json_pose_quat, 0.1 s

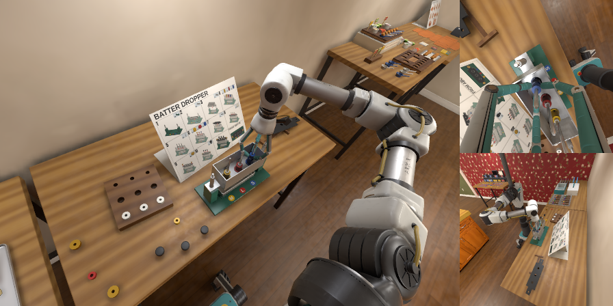R 431 -367 1021, 0 1 -100, -51 86 1, 23, tips 0 -18 199, 15 9 199, -16 9 199. Base. Camera 159 73 1627, 41 -48 -78, -63 -77 13
{"arm": {"position": [0.431, -0.367, 1.021], "rotation": [0.002, -0.262, 0.965, 0.004], "gripper": 0.023, "thumb": [0.000, -0.018, 0.199], "index": [0.015, 0.009, 0.199], "middle": [-0.016, 0.009, 0.199]}, "base": [0.000, 0.000, 0.000]}

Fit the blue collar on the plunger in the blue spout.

{"arm": {"position": [0.431, -0.367, 1.022], "gripper": 0.026, "thumb": [0.000, -0.019, 0.199], "index": [0.018, 0.011, 0.199], "middle": [-0.016, 0.009, 0.198]}}
